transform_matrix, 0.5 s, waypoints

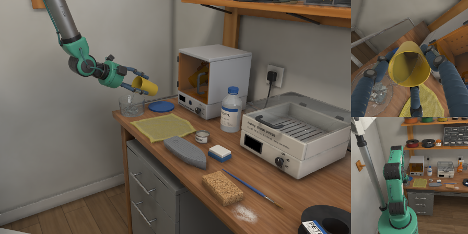R 521 650 112, 53 71 -47, 29 37 88, 69. Camera 936 -546 526, -20 89 -41, 98 22 1
matrix: -0.799 0.285 0.530 0.521 0.602 0.373 0.706 0.650 0.004 0.883 -0.470 0.112; gripper: 0.069

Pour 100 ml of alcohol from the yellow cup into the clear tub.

matrix: -0.798 0.454 0.396 0.522 0.603 0.599 0.527 0.653 0.002 0.659 -0.752 0.121; gripper: 0.065
